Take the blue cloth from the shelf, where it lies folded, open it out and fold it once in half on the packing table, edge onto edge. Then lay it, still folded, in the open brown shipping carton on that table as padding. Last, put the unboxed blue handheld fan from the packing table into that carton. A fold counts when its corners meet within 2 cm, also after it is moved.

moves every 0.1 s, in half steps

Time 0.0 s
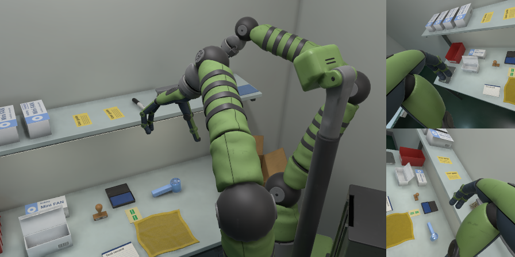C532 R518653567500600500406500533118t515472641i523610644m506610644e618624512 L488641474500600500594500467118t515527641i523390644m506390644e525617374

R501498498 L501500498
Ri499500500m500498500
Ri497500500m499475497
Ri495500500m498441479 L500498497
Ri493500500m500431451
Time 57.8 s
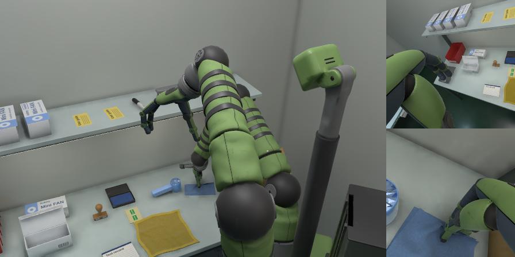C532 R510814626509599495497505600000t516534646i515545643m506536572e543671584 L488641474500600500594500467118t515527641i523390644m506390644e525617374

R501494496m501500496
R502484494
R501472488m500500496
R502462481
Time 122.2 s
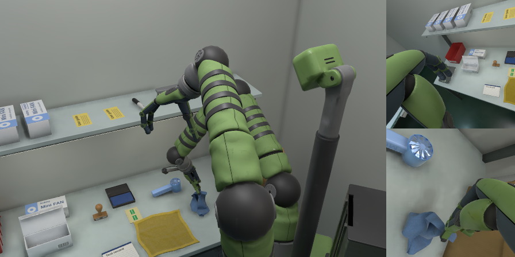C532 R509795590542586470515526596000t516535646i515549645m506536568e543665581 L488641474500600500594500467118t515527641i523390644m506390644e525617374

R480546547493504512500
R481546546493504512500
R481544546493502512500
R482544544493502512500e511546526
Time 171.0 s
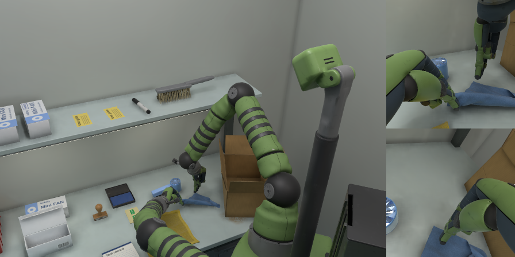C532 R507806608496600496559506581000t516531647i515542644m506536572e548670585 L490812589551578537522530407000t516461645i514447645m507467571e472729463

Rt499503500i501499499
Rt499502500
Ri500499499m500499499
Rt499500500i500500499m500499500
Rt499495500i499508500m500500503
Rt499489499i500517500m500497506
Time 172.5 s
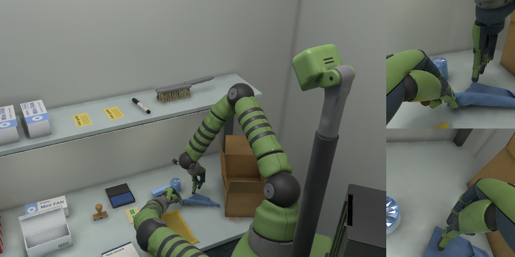C532 R507808609496600494557508581013t516520647i515564643m506533580e548671586 L490812589551578537522530407000t516461645i514447645m507467571e472729463

R496520509495496504500
R496518505i500499501
R497518500
R500516497i500499500
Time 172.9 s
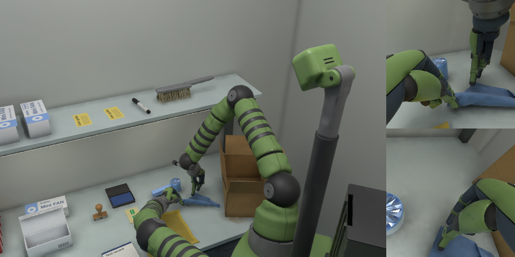C532 R506811610495600492556510582013t516520647i515564644m506533580e548673587 L490812589551578537522530407000t516461645i514447645m507467571e472729463

R501512498
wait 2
Rt499497498
hold
Rt499496498m499500502
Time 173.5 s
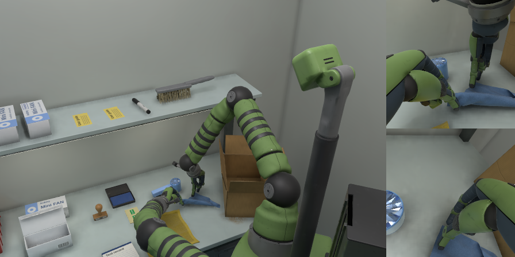C532 R506813610494600492556510582011t517523647i515563644m506534581e547675588 L490812589551578537522530407000t516461645i514447645m507467571e472729463

hold
R501502498
R501506498
R501508498
R500508497t499494499
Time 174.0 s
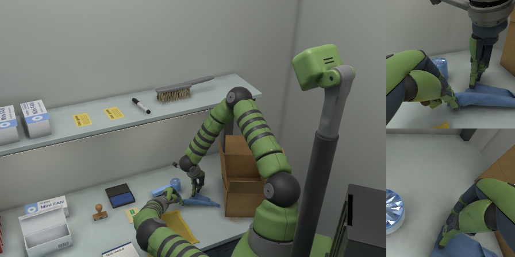C532 R506814610495600492556510582010t517523647i516564644m505533582e547676588 L490812589551578537522530407000t516461645i514447645m507467571e472729463

R500508497
R501496498t499495499m500501500
R501496496t499496499m500501500
Rt498496499
Rt498497500i499500501m501500500
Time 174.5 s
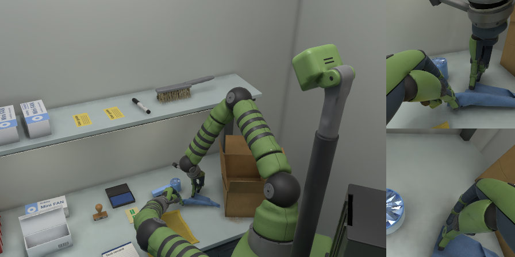C532 R506814610495600492556510582013t516521647i516563644m505534581e547676588 L490812589551578537522530407000t516461645i514447645m507467571e472729463

Rt499498500
R501498498
Rm501500500
Rt499502500i500496500
Rt499505500i500494500
Ri500493500
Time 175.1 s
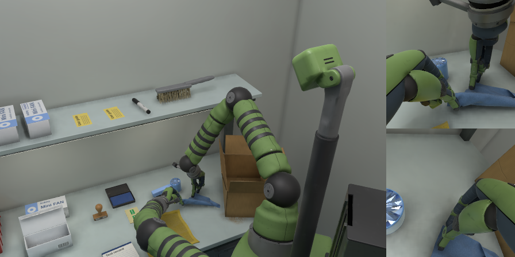C532 R506814610495600492556510582009t516522647i515559644m506533581e547676588 L490812589551578537522530407000t516461645i514447645m507467571e472729463

Rt498505500i500493500
Rt498505500i500493500
Ri500493499
Rt499504499i500493499
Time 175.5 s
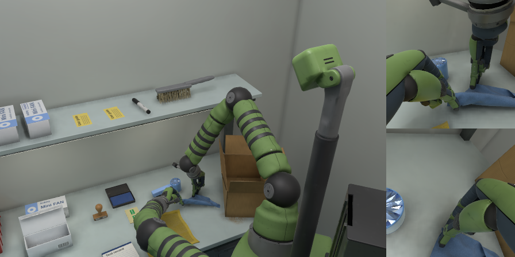C532 R506814610495600492556510582001t516526647i515551644m507534581e547676588 L490812589551578537522530407000t516461645i514447645m507467571e472729463

R501500498t499504499i500494499
Rt499504500i500495500
R501502498t499505499i500495500
Ri500495500
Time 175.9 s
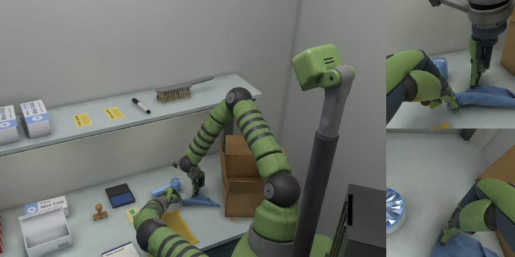C532 R506814610494600492556510582000t516529646i515546644m507534581e547676588 L490812589551578537522530407000t516461645i514447645m507467571e472729463

Ri501495500
Rt499503500i501496498m500499500
R501500496t499507500i501492497m500499497
Rt499512500i502489495m500500496
Ri502489495m500500496
Rm500500496
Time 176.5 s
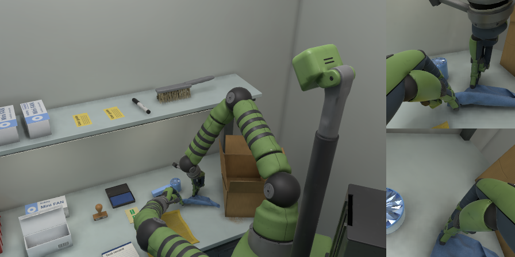C532 R506814610494600492556510582000t517529647i516544645m506535578e547676588 L490812589551578537522530407000t516461645i514447645m507467571e472729463

Rt499512499m500500496
hold
Rm500500496
hold
Rm500500496
R501502498
Rm501500496
R501500498
Rm501500496
Rm500500496
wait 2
R505486494m500500496
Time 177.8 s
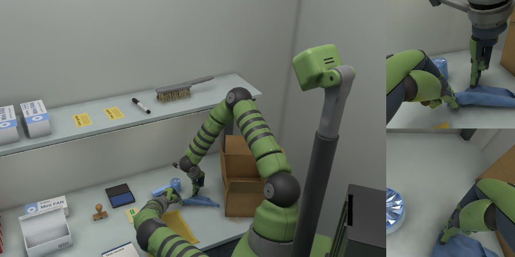C532 R506814610494600492556510582000t517529646i516544644m506536573e547676588 L490812589551578537522530407000t516461645i514447645m507467571e472729463

R507472490
R510460487
R511454486m501500496
R511456486
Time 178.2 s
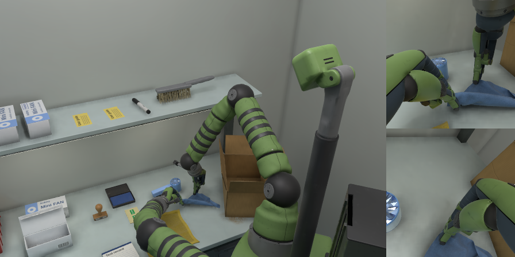C532 R507809608494600492556510582000t517529646i516544644m506536571e548671586 L490812589551578537522530407000t516461645i514447645m507467571e472729463

R510460487
R506474492m500501496
R504486495
hold
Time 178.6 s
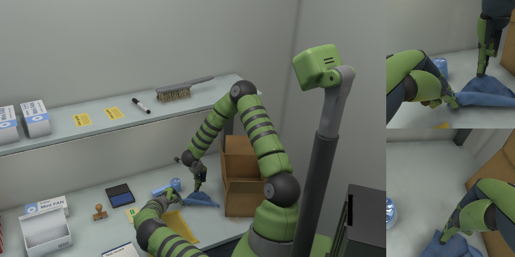C532 R508804607494600492556510582000t517529646i516544644m507536569e550667585 L490812589551578537522530407000t516461645i514447645m507467571e472729463

hold
Rm500500497
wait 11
R511482496498496496500 L502478501502498501500
R519468492498492493500 L504458505503494502500
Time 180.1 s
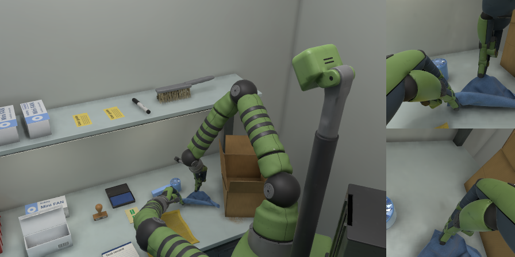C532 R509803607496600491555510583000t517530646i516544644m506536568e550666584 L490810590551577538522530407000t516461645i514447645m507467571e472729463

R527450490497488490500 L504434511505490504500
R530440490497484488500 L505424516506488505500
R528434493497482488500 L506418522506488505500
R524434498497482488500 L510418527508488503500
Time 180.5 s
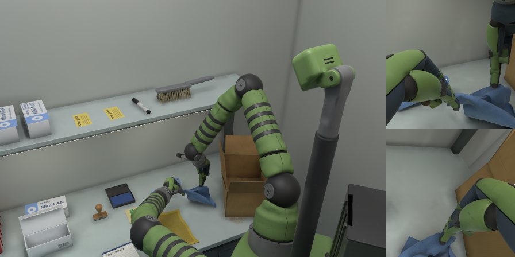C532 R514794606503599490548508587000t517529646i516544644m506536568e554658580 L490798593546577543527534410000t516461645i514447645m507467571e468724460

R521432508498482489500e532458477 L508416536508486503500
R520430520500482487500 L509416544509484502500
R521428528501482488500 L513416552510484503500
R523428537501482488500 L514418558510482503500e523514520
